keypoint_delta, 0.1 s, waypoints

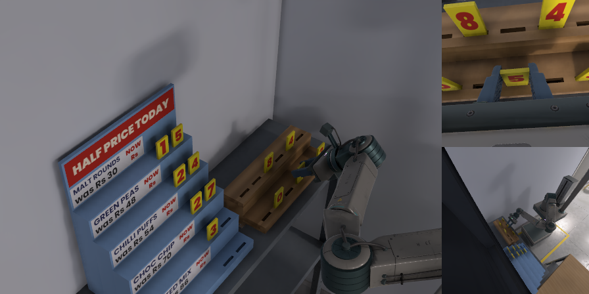R 221 1056 1142, -61 65 45, 59 0 81, 35. Camera 1121, 0 65 76, 100 0 0

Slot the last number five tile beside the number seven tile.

R485434485519498528478498472
